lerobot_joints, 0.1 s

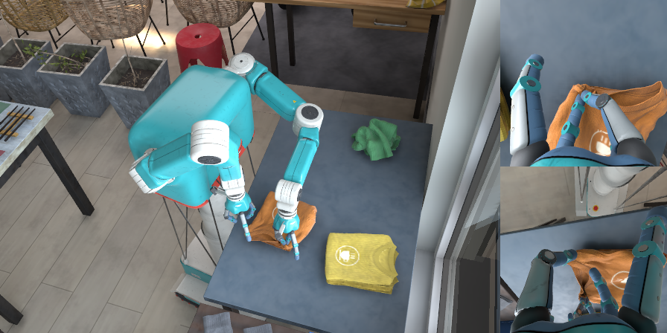R joints 135 29 -133 144 80 -24 81, 240 -145 89, 0 0 -100, 70 71 0, 30, tips 0 -22 123, 96 0 109, 0 21 124, -97 0 108. L joints 82 3 -75 71 -101 74 -43, 399 -141 43, -1 -22 -98, -58 -79 18, 0, tips 0 4 124, 75 0 122, 0 -4 127, -75 0 122. Torso joints 418. Base. Camera 841 -870 1369, -40 54 -74, 87 48 -12
{"right_j1.pos": 135.1, "right_j2.pos": 28.8, "right_j3.pos": -133.4, "right_j4.pos": 143.8, "right_j5.pos": 80.3, "right_j6.pos": -24.0, "right_j7.pos": 81.3, "right_grip.pos": 24, "right_thumb_x.pos": 0.0, "right_thumb_y.pos": -22.0, "right_thumb_z.pos": 123.0, "right_index_x.pos": 96.0, "right_index_y.pos": 0.0, "right_index_z.pos": 108.8, "right_middle_x.pos": 0.0, "right_middle_y.pos": 21.4, "right_middle_z.pos": 123.5, "right_ring_x.pos": -96.6, "right_ring_y.pos": 0.0, "right_ring_z.pos": 108.3, "left_j1.pos": 82.1, "left_j2.pos": 2.7, "left_j3.pos": -75.1, "left_j4.pos": 71.0, "left_j5.pos": -100.9, "left_j6.pos": 73.6, "left_j7.pos": -42.6, "left_grip.pos": 0, "left_thumb_x.pos": 0.0, "left_thumb_y.pos": 3.6, "left_thumb_z.pos": 123.8, "left_index_x.pos": 75.3, "left_index_y.pos": 0.0, "left_index_z.pos": 121.8, "left_middle_x.pos": 0.0, "left_middle_y.pos": -4.0, "left_middle_z.pos": 127.1, "left_ring_x.pos": -75.5, "left_ring_y.pos": 0.0, "left_ring_z.pos": 121.7, "t1.pos": 418.2, "forward.pos": 0.0, "left.pos": 0.0, "turn_left.pos": 0.0}

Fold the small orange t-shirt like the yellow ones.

{"right_j1.pos": 135.1, "right_j2.pos": 28.8, "right_j3.pos": -133.4, "right_j4.pos": 143.8, "right_j5.pos": 80.3, "right_j6.pos": -24.0, "right_j7.pos": 81.4, "right_grip.pos": 24, "right_thumb_x.pos": 0.0, "right_thumb_y.pos": -21.8, "right_thumb_z.pos": 123.7, "right_index_x.pos": 96.1, "right_index_y.pos": 0.0, "right_index_z.pos": 108.9, "right_middle_x.pos": 0.0, "right_middle_y.pos": 21.5, "right_middle_z.pos": 123.5, "right_ring_x.pos": -96.7, "right_ring_y.pos": 0.0, "right_ring_z.pos": 108.5, "left_j1.pos": 82.1, "left_j2.pos": 2.7, "left_j3.pos": -75.1, "left_j4.pos": 71.0, "left_j5.pos": -100.9, "left_j6.pos": 73.6, "left_j7.pos": -42.6, "left_grip.pos": 0, "left_thumb_x.pos": 0.0, "left_thumb_y.pos": -10.4, "left_thumb_z.pos": 111.9, "left_index_x.pos": 85.3, "left_index_y.pos": 0.0, "left_index_z.pos": 116.8, "left_middle_x.pos": 0.0, "left_middle_y.pos": 25.0, "left_middle_z.pos": 104.1, "left_ring_x.pos": -84.5, "left_ring_y.pos": 0.0, "left_ring_z.pos": 116.7, "t1.pos": 418.2, "forward.pos": -0.3, "left.pos": 0.0, "turn_left.pos": 0.0}
